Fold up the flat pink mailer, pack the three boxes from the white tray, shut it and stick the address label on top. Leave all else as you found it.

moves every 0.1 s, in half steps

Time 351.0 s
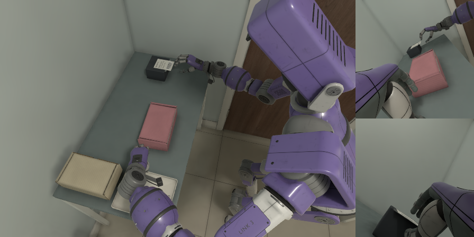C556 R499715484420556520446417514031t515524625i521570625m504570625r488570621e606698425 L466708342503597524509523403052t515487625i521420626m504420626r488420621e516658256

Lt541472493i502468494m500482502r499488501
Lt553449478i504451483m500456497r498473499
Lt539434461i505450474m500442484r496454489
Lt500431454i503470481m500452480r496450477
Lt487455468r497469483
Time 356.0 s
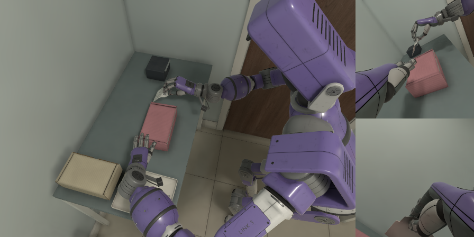C556 R484695421419556517445417512000t515540623i520551625m504553625r487550622e606690438 L467708342503597524509523403029t555396574i527357597m504347602r482355597e516658256

R482502391500496500500e460532447
R483502395i500497499e461532442
R486516418e471528447
R489526442e483520455
R495520470
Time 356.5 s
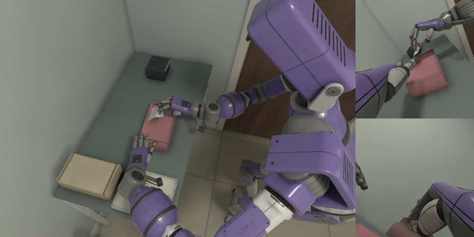C556 R479699396419556516445417511000t515539624i521551625m504553625r487550622e598698424 L466708342503597524509523403029t555396574i527357597m504347602r482355597e516658256

R498508490
hold
hold
hold
hold
R501500502
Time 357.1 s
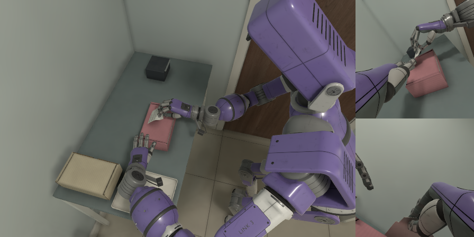C556 R479700395419556516445417511000t515539624i521551625m504553625r487550622e597698422 L466708342503597524509523403029t555396574i527357597m504347602r482355597e516658256

hold
hold
hold
R506516498 L508516538
R509532496 L517532577
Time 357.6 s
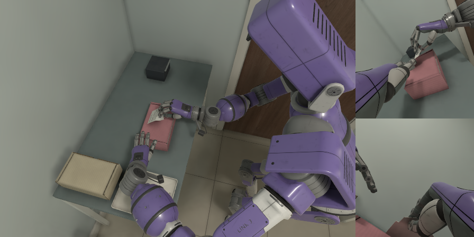C556 R480701395419556516445417511000t515539624i521551625m504553625r487550622e598699422 L467710345503597524509523403029t555396574i527357597m504347602r482355597e516659258

R512540498499498498500 L521538595e476526556
R515536499 L519536589
R516536498499500498500 L516534569
R514534497 L514534554
R507520497 L512532543
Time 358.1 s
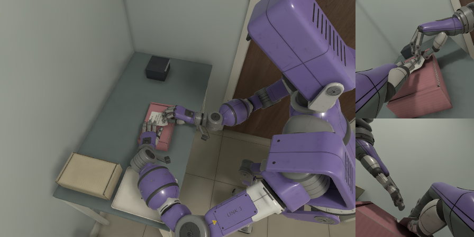C556 R484711394419557515444418511000t515539624i521551625m504553625r487550622e603701420 L472719366503597523509523403029t555396574i527357597m504347602r483355597e511666272

L510532537
L506532521
L502530506
L500528496
Ri500498499 L500528496
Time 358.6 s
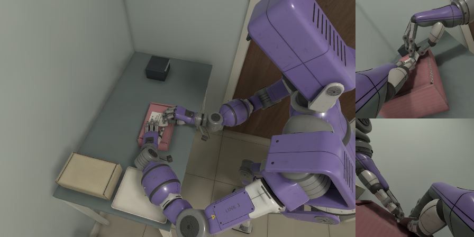C556 R484712394419557515444418511000t515539624i521550625m504553625r487550622e603701419 L473727371502597525509525403031t555396574i527355595m505344599r483353595e512670276

R498498501t500501500i500499500 L500522496
R496494501t500500499i500501500m500501500r500501500 Li500501502m499504505r499503504
R496494501t500499500i500502500m500502500r500502500 L501514497
R496494501t500501500i500501500m500501500r500501500 Li499503504m499505506r499504505
R496494501t500501500i500501500 Lm499506507
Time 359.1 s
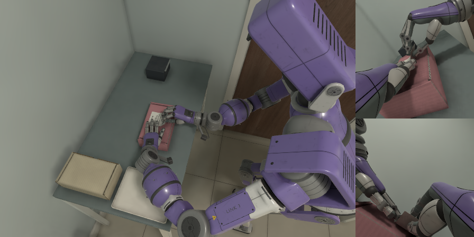C556 R483710394419557515444418511001t515537624i521552625m504554625r487551621e602701420 L473728371502596527509527404033t555396574i527353593m505343597r483352594e513672276

R496494501t500499499i500503500m500503500r500503500 Lm499506508r499505506
R496494501t500491499i500512500m500509500r500511500 Li499505506m499507508r499505506
R496494500t500497499i500506500m500503500r500507500 Lm499507508r499506507
R496494500t500492499i500508500m500506500r500508500 Li500506507m499508509
R496496501t500490500i500509500m500508501r500509500 Lm499507508r499506507
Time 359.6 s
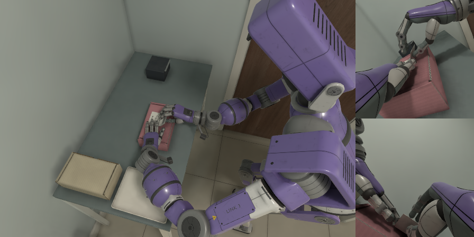C556 R482709394419557515444418511018t515528624i521561625m504561625r487561621e602700420 L473728371501596528509527404031t555396574i527355595m505345600r483354596e513672276

Rt500489499r500509500 Li500506506m499508508
Rt500492500 L502516495i499506506
R500500500m500502500r500503500 Lm499508508r499506506
Rt500499500 Lm499508508r499506506
R510498498t499502500e504496511 Li499505505m499508509
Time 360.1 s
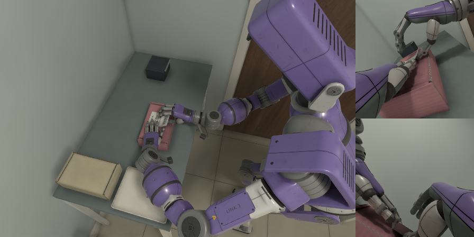C556 R482709394419557515444418511036t515517624i521568625m504568626r487569622e601700420 L473728371501596528509528404029t555396574i527357597m504346601r482355597e513672276

R520498497t499503500e513498512 Lr499506506
R526498496t499504500 Lm499509509
R531498497t500505501 Li499504505m499509509
R541494495t500505501 Li500503504r499506506
R552488495t500502500i500502500m500503500r500502500 L500516494m499509509r499506506
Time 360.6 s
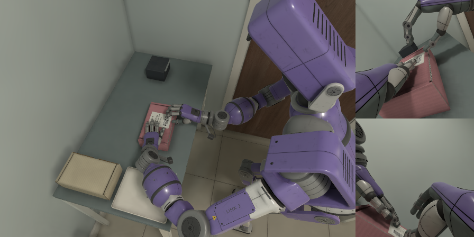C556 R492707393419557515444418511030t515523625i521569625m504568625r487569622e608700422 L473728371501596528508528404029t555396574i527358598m504346601r482355597e513672276

R551476504 L501508497
R547466516t500498500i500503500m500503500r500503500 L500496500m499509510r499506507
R542462520t500497500i500503500m500503500r500503500e533478537 L501486502m499509510r499506507
R543460522i500503500r500503500 L503480501i500500499r499505505
R542462520t500496500i500504500m500504500r500504500 L504472499i500497496r500503503e487476494
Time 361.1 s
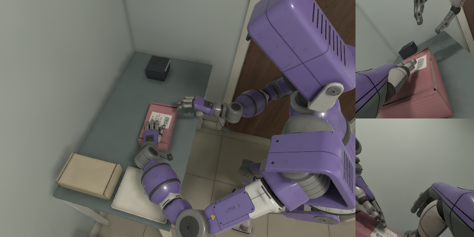C556 R504697397419557515444418511037t515521624i521573625m504573626r487573622e618696430 L474724372502597525509524403024t555396574i526361601m503354610r481362604e512670276

R544462520t500498500i500502500m500502500r500502500 L506468498i500496496m500504504r501496496
R544460520t500496500i500504500m500504500r500504500 L502476499i500497497m501497496r501494494
R542462520 Lm501494494r501494494
R527478513 Lm501493493
L500500500m500494493
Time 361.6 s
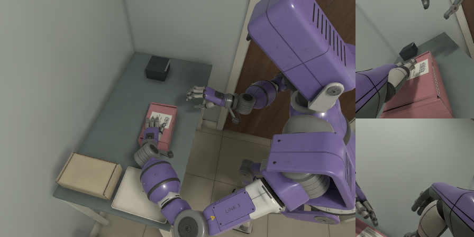C556 R514689402419557515444418511046t515517624i521577625m504577626r487578622e627689437 L474720372503597524509523403027t555396574i527357597m504350605r482355598e510667275

R500500500
hold
R500500500t500498500i500502500m500502500r500502500 L503502501m500499499
R502500506t500497500i500503500m500503500r500503500 L509514507
R504498509i500502500m500502500r500502500 L515526511
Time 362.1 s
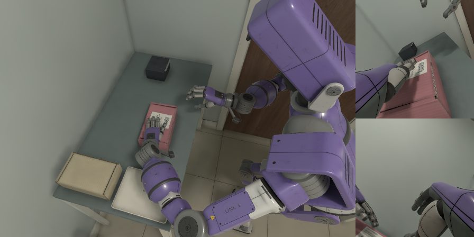C556 R514689402419557515444418511050t514515624i521579625m504580626r487580622e627689438 L475722373503597524509523403029t555396574i527357597m504347602r482355598e511667275

R506498510t501495500i500504500m500504500r500504500 L514530510
R506498510t501498500i500502500m500502500r500502500 L511530506
R507498512t500495500i500505500m500505500r500505500 L506530500
R507498512t500498500i500502500m500502500r500502500 L502526495
R506498510t500494500i500506500m500506500r500506500 L502520493
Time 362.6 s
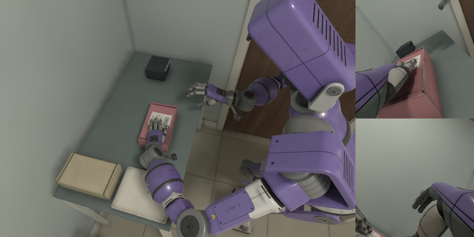C556 R516688405419557515444418511059t515510624i521584625m504584626r487584622e630686440 L477728373502597525509525404031t555396574i527356596m504344598r483352594e512671276

R504498511t500498500i500502500m500502500r500502500e504486516 L501510497m500502503
R505498513t500494500i500506500m500506500r500506500 L501484502r500504504
R507498512t500498500i500502500m500502500r500502500 L504462505m500503504
R506500510t500493500i500506500m500506500r500507500 L524466502m500503504
R506498510t500498500i500502500m500502500r500502500 L547490493m500501501e503486473
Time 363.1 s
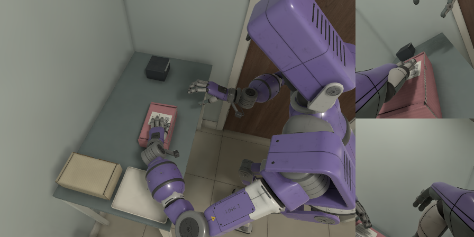C556 R517688408419557515444418511070t515505624i521589625m504589626r487590622e632683443 L479723374502597524509524403029t555396574i526357597m504346602r483356598e512669274

R506498510t500493500i500506500m500507500r500506500 L541512491r500499499
R507498512t500497500i500502500m500502500r500502500 L522522491
R507498512t500493500i500507500m500507500r500507500 L510530492
R506498510t500497500i500503500m500503500r500503500 L503532492
R506498510t500494500i500506500m500506500r500506500 L500520496
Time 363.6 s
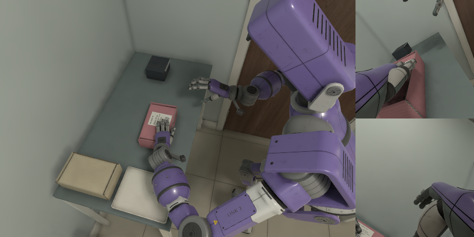C556 R520687412419557515444418511086t515496624i521597626m503597626r487598622e634679445 L485728372502597525509525404031t555396574i526356596m504344598r483353594e514670271

R504498511t500497500i500503500r500503500 L501508497
R505498513t500495499i500505499m501506499r500506500 L501484504m500504504r499502503
R507500512m501503500 L500460506m500504505
R507498512t500495499i500505499m500505500r500506500 L498464507r500502502
R506498510m500504500 L499482498m500500501r500501501
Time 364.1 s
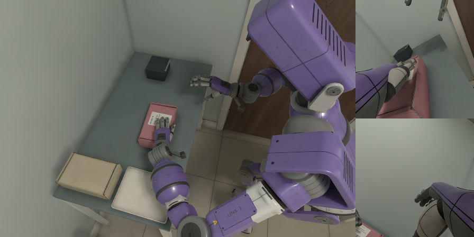C556 R521687415419557515444418511096t515490624i522604625m504604626r487605622e636676448 L485722372502597524509524403029t555396574i526357597m504347603r482355597e513668271

L497482475m500499499
R501500502 L494468451502496499500
L500466434504490500500
L509474422504486500500
L511476417507482502500
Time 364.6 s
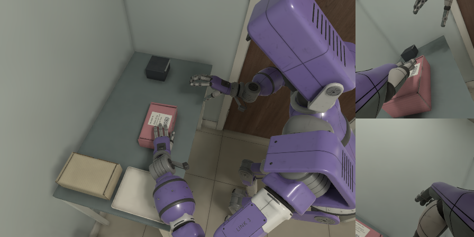C556 R521687415419557515444418511096t515488623i522606624m504606625r487607622e637675448 L486715357500596527517526405029t555396574i526357597m504346602r482355598e518661257

L511478417509480501500
L513478416507478502500
L514480418507480502500
L512480420509480501500
L509480424507480502500
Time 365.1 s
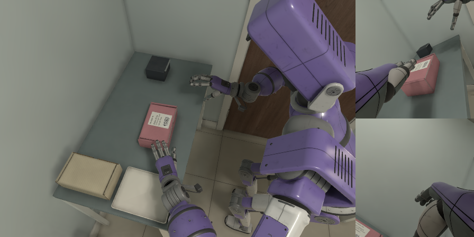C556 R521687415419557515444418511096t515488623i522606624m504606625r487607622e637675448 L489709336493594533533534412029t555396574i526357597m504346602r482355598e531646238

L506488453
L500496483500496500500
hold
hold
hold
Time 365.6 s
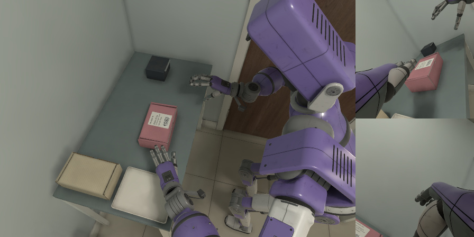C556 R521687415419557515444418511096t515488623i522606624m504606625r487607622e637675448 L489708330490594534538535414029t555396574i526357597m504346602r482355598e534640234

hold
hold
hold
hold
hold
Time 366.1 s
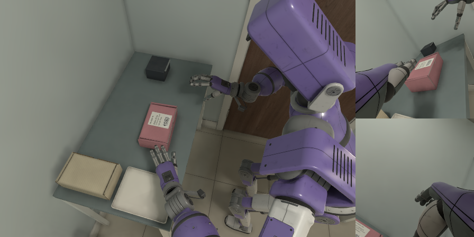C556 R521687415419557515444418511096t515488623i522606624m504606625r487607622e637675448 L489708330490594534538535414029t555396574i526357597m504346602r482355598e534640234

done
